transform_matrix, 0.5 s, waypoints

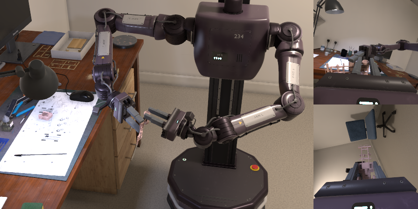R 510 -289 149, 57 77 -28, -25 -17 -95, 44. L 483 -256 182, -21 -95 23, -94 26 21, 23. Camera 1766 17 1064, -83 -16 -54, -19 98 0
right matrix: 0.781 -0.251 0.573 0.510 -0.617 -0.166 0.769 -0.289 -0.097 -0.954 -0.285 0.149; gripper: 0.044
left matrix: 0.258 -0.943 -0.210 0.483 0.174 0.259 -0.950 -0.256 0.951 0.208 0.230 0.182; gripper: 0.023

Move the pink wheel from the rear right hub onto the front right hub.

right matrix: 0.779 -0.254 0.573 0.510 -0.619 -0.166 0.768 -0.289 -0.100 -0.953 -0.286 0.149; gripper: 0.035
left matrix: 0.257 -0.943 -0.211 0.482 0.174 0.261 -0.950 -0.257 0.950 0.208 0.231 0.179; gripper: 0.015
